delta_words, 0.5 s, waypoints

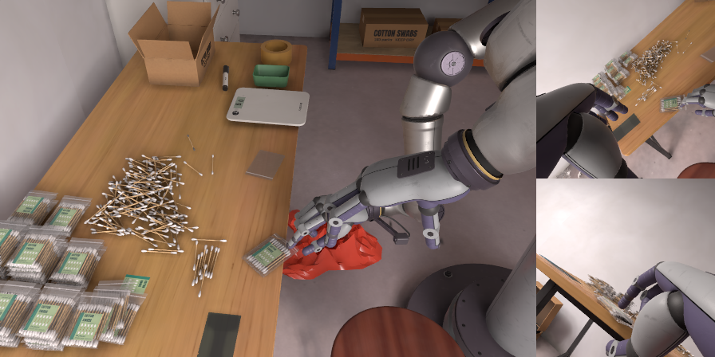R 56 690 547, -74 62 -26, -59 -78 -20, 23, tips 17 20 137, 25 82 138, 5 36 99, -11 31 89. L 146 436 368, 0 100 0, 96 0 -26, 106, tips 17 12 136, 28 -115 137, 5 -116 138, -18 -116 134. Camera 695, -1 68 73, 100 1 0

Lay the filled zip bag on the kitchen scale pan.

R left 24 up 2 near 6 ccw 4 tipright 1 close 6t500506500i500496500m500499500r500499500
